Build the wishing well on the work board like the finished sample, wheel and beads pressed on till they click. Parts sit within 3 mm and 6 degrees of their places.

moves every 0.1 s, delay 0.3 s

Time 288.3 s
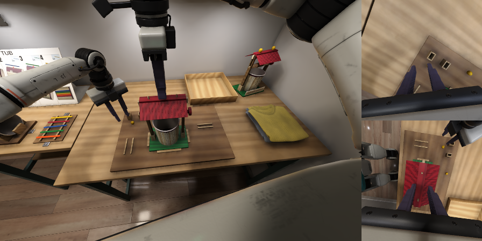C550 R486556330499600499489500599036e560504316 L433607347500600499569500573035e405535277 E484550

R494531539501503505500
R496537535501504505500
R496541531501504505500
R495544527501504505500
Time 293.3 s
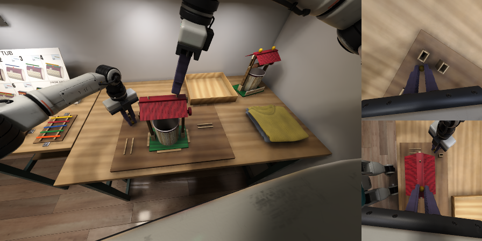C550 R497554328475597502506500600015e585508314 L439620348500600500569499573015e411542279 E484550

R500504500
R500507500
R500508500
R500507500
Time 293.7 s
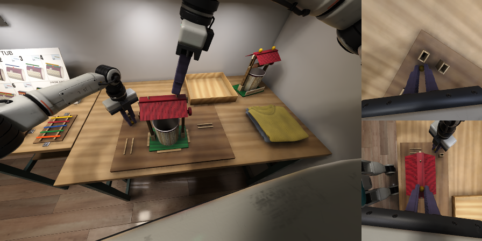C550 R497554328476597501506500600015e585508314 L438620348500600500569499573015e411542279 E484550

R500505500
hold
hold
R500500500500500500511
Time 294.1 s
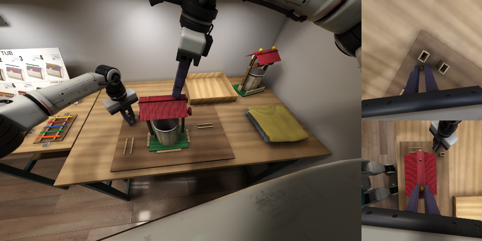C550 R498557328476597502506500600015e586509314 L438620348500600500569499573015e411542279 E484550

hold
hold
hold
R500499500
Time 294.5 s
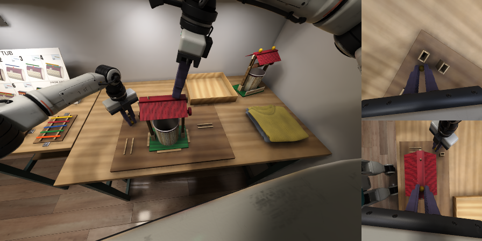C550 R498557328476597502506500600015e586510314 L438620348500600500569499573015e411542279 E484550

R501492500
R503486499500500500474
R502490499
R501497500
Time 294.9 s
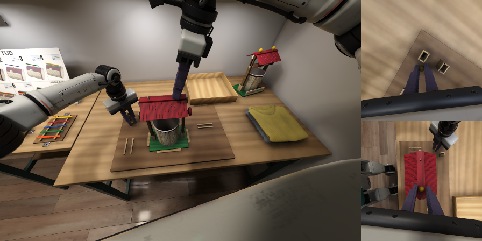C550 R498557328476597502506500600026e586510314 L438620348500600500569500573015e411542279 E484550

hold
hold
hold
hold
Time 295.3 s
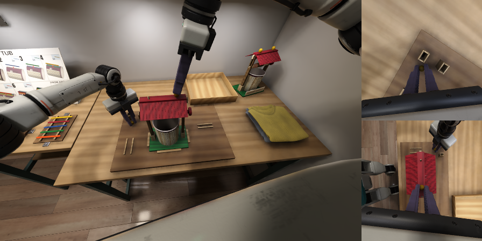C550 R498553328476597501506500600003e586508313 L438620348500600500569499573015e411542279 E484550

R500504500
R500508500
R500511500
R500513500
R500514500
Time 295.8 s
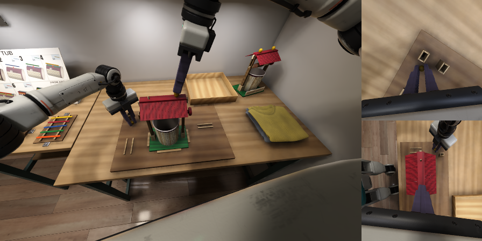C550 R498554328476597502506500600000e586508314 L438620348500600500569499573015e411542279 E484550

R500511501
R501502501
R502494500
R501492500
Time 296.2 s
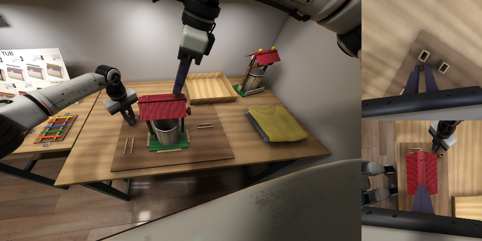C550 R498555328474597503506499600000e587509314 L438620349500600500569499573015e411542279 E484550

hold
hold
hold
hold
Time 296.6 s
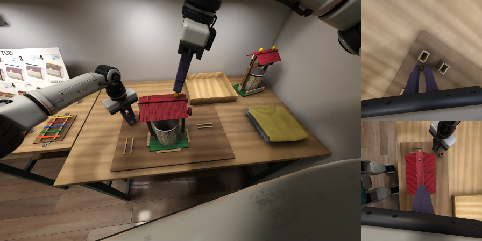C550 R498553328476597502506500600000e586508314 L438620348500600500569500573015e411542279 E484550

R511492501500500500530 L501485499
R524484503 L503469498
R535478504e525495487 L507456495
R539477504 L512451492499499500500
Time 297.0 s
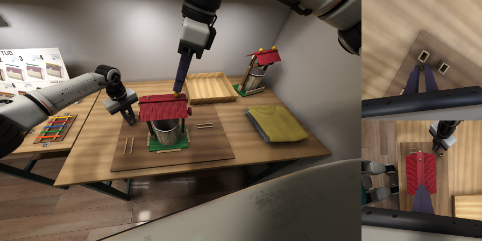C550 R499553328476597501506500600000e586508313 L439619348500600500569500573015e411542279 E484550

R533480503 L516449489
R523486503 L519451486
R512493502 L521452485
L522452485
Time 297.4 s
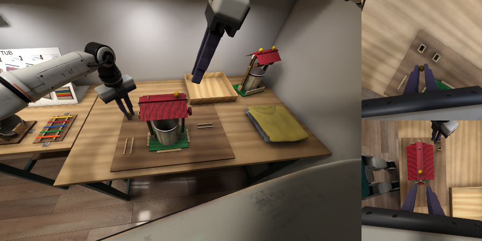C550 R514543330475597502506500600030e595507309 L442599346500600501568499573015e408534278 E484550

R500500500 L524453485
L525454485
L526455484
R500500500 L529457483e516468500
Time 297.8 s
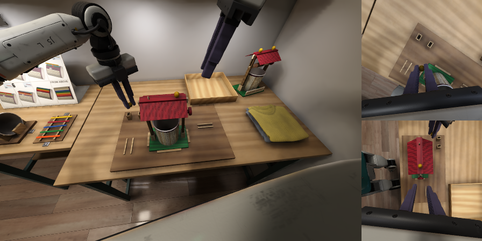C550 R518540330475597501506500600030e599507307 L452578339500600500568500573015e409523278 E484550

L533464482e517466498
L535473481e518471498
L530487483e514480498
L522498487e508490499
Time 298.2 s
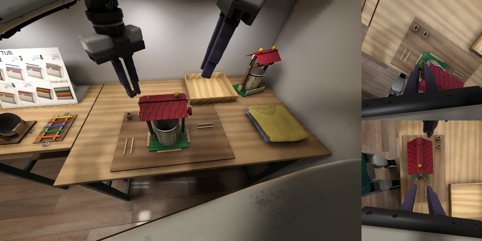C550 R518540330476597501506500600030e599507307 L464559332500600500568500573015e414512278 E484550

L511501493
L503501498
hold
hold
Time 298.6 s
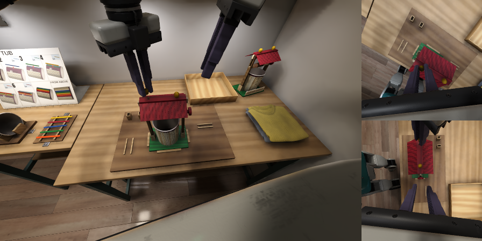C550 R518540330476597501506500600030e599507307 L476554326500600500568500573015e420502277 E484550

L501502500
L501505499
L500507499
L500507500
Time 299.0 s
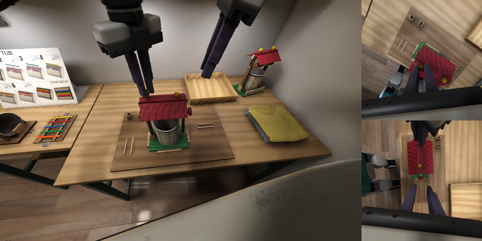C550 R518540330476597502506500600030e599507307 L476554325501600500568500573015e420502278 E484550

L500506501
L500505500
L500503500
hold
